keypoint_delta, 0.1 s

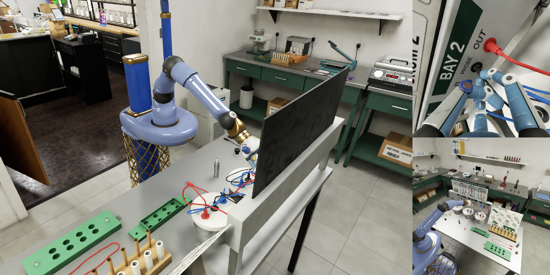R 250 584 738, 63 54 -56, -39 84 37, 14, tips 0 28 100, 8 1 144, -8 3 144. Base. Camera 794, 1 51 86, 100 -2 0

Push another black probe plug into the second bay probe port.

R499499500498505503502496499t500500499i502502499m499502498 B500500500
